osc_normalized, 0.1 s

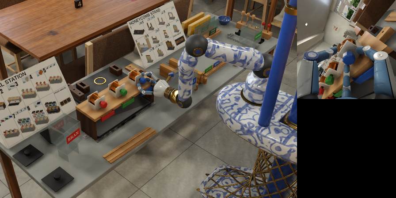R 564 251 189, 100 8 3, 4 -2 -100, 55, tips 0 -34 146, 31 18 146, -31 18 146. Base. Camera -552 1428 1342, 53 -58 -62, -73 -68 1

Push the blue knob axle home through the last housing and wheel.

[0.000, 0.000, 0.000, 0.000, 0.000, 0.000, 0.26, 0.000, 0.016, 0.000, -0.013, -0.007, 0.000, 0.016, -0.007, 0.000, 0.000, 0.000, 0.000]
